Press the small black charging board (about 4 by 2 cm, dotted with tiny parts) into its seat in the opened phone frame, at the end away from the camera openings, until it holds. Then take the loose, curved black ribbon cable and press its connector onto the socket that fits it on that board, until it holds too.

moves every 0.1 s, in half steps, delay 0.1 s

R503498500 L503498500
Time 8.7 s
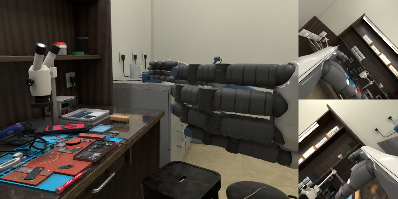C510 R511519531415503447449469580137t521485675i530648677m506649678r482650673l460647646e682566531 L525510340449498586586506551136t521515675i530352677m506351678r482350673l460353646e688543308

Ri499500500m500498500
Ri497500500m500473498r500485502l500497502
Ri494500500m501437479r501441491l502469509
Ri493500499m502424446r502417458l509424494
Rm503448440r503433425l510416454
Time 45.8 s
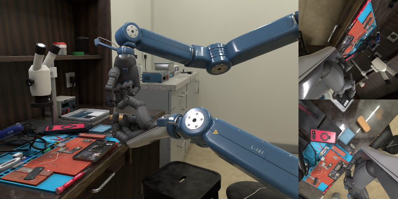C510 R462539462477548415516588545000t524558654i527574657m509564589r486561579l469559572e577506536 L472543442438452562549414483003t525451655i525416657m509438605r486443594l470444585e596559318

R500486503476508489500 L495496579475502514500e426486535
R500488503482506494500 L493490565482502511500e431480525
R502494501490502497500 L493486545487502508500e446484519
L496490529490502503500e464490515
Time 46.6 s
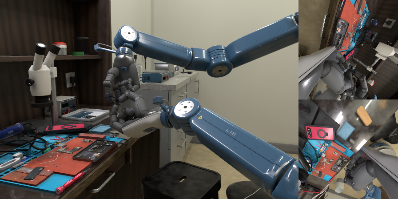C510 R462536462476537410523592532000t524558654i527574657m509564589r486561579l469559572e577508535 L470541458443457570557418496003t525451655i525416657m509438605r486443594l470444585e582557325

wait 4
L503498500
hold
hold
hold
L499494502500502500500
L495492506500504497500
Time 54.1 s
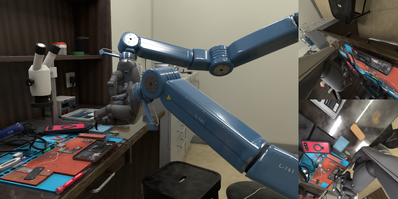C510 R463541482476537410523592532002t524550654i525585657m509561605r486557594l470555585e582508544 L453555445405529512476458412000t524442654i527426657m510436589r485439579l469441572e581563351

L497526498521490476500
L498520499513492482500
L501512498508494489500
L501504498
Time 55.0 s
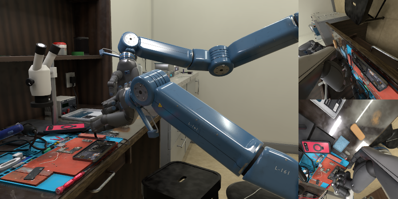C510 R463541482476537410523592532002t524550654i525585657m509561605r486557594l470555585e582508544 L452561444411544510477475406000t524442654i527426657m510436589r485439579l469441572e582564355

L503506500503502502500
L503510500506502502500
L504510501506502502500
L504510501506502502500
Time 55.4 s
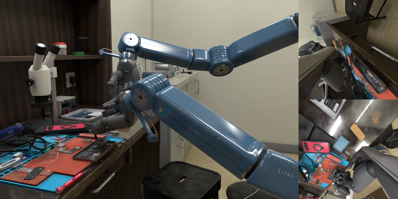C510 R463541482476537410523592532002t524550654i525585657m509561605r486557594l470555585e582508544 L453563444410542513476478406000t524442654i527426657m510436589r485439579l469441572e584565353

L504510501
L503508500
hold
L502498501
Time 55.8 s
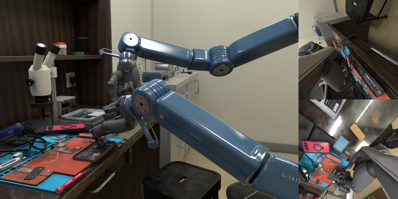C510 R463541482476537410523592532002t524550654i525585657m509561605r486557594l470555585e582508544 L453565444410541514476479405000t524442654i527426657m510436589r485439579l469441572e585565352

L502498501
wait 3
L503498500
L503500500
L502502501
L502504501
hold
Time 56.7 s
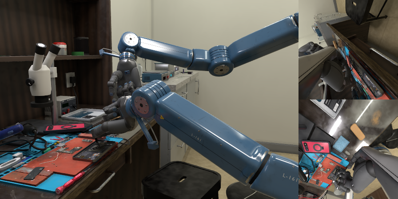C510 R463541482476537410523592532002t524550654i525585657m509561605r486557594l470555585e582508544 L453566444410541514476479405000t524442654i527426657m510436589r485439579l469441572e585565352

hold
hold
hold
L501494498
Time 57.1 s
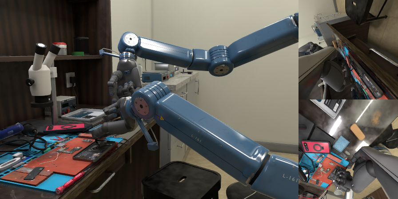C510 R463541482476537410523592532002t524550654i525585657m509561605r486557594l470555585e582508544 L453566444410541514476479405000t524442654i527426657m510436589r485439579l469441572e585565352

L501492498
L503492500
hold
hold
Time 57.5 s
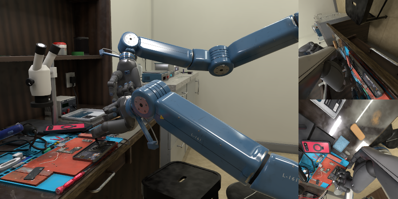C510 R463541482476537410523592532002t524550654i525585657m509561605r486557594l470555585e582508544 L453566444410542514476479405000t524442654i527426657m510436589r485439579l469441572e585565352

hold
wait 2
Lt502493496i502508495
Lt500498499i500502499l500499500
Lt500501500i500499500l500500501
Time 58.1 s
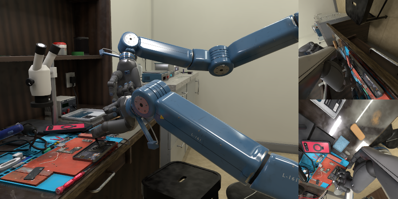C510 R463541482476537410523592532002t524550654i525585657m509561605r486557594l470555585e582508544 L453566444410541514476479405000t525443654i527426657m510436589r485439579l469441572e585565352

Ll500501500
Lt500502500i500499500l501501500
Li500498500l501500500
Lt500504500i499496500
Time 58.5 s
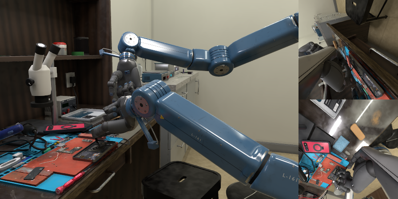C510 R463541482476537410523592532002t524550654i525585657m509561605r486557594l470555585e582508544 L453566444410541514476479405000t524444654i527425657m510436589r485439579l468441573e585565352

Lt500507500i499492500m500502504r500502505l501501502
Lt500508500i499491499m499501508l501503508
Lt500505500m499503511r500503509l500501506
Lm499500509r500501506l500501503
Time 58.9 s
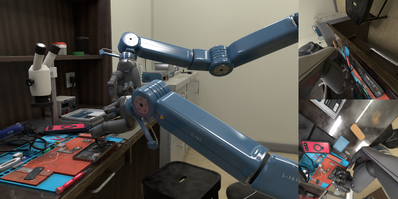C510 R463541482476537410523592532002t524550654i525585657m509561605r486557594l470555585e582508544 L453566444410541514476479405004t524452654i526416656m509438596r485441584l469444578e585565352

Lm500500507r500499505l501500502
L506496499m500500503r500500503l501500502
L514490498i500501500m500500503r500500503l501500502e507504508
L526480495t500499500m500499502l501500502
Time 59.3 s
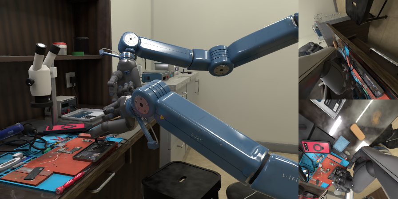C510 R463541482476537410523592532002t524550654i525585657m509561605r486557594l470555585e582508544 L453565444410542514476479405005t524453654i525414656m509439604r486442591l469443581e586566352

L537468490r500501502l501500502
L542460484l500500502
L536454479r500501501l500501502
L528448473e500498487
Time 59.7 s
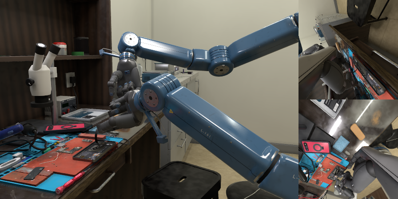C510 R463541482477537410523592532002t524550654i525585657m509561605r486557594l470555585e582508544 L461559442410541514475479405005t524452654i525414656m509438605r486443593l469444583e589567349

L522444471e494496488
L520448473e491494488
L515458476l501500500
L512472484
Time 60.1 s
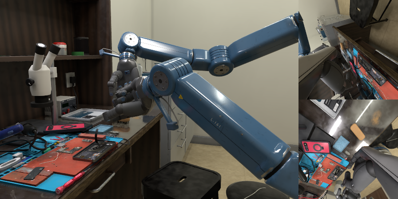C510 R463541482476537410523592532002t524550654i525585657m509561605r486557594l470555585e582508544 L465548436410541514475479405005t524452654i525414656m509438605r486443594l469445584e589566346

L505484494
hold
hold
L503498500
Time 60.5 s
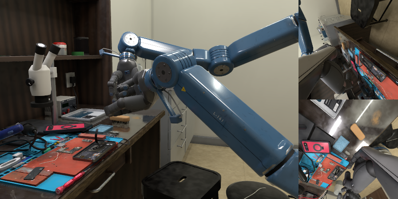C510 R463541482476537410523592532002t524550654i525585657m509561605r486557594l470555585e582508543 L466546435410542514475479405004t524452654i525414656m509438605r486443594l470445584e588565345

hold
hold
hold
hold
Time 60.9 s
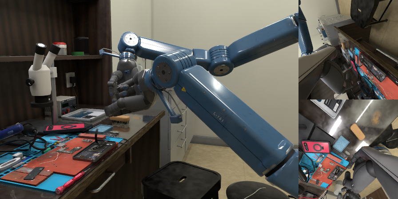C510 R463541482476537410523592532002t524550654i525585657m509561605r486557594l470555585e582508543 L466546435410541514476479405004t524452654i525414656m509438605r486443594l470445584e588565345

hold
hold
hold
hold
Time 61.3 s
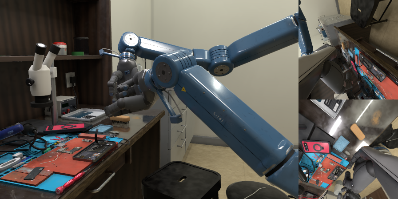C510 R463541482476537410523592532002t524550654i525585657m509561605r486557594l470555585e582508544 L466546435410541514476479405004t524452654i525414656m509438605r486443594l470445584e588565345

hold
hold
hold
hold
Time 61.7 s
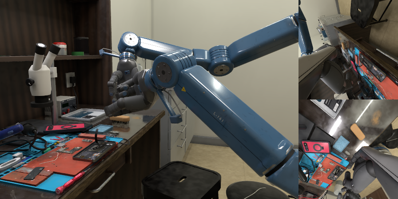C510 R463541482476537410523592532002t524550654i525585657m509561605r486557594l470555585e582508544 L466546435410541514476479405004t524452654i525414656m509438605r486443594l470445584e588565345

done
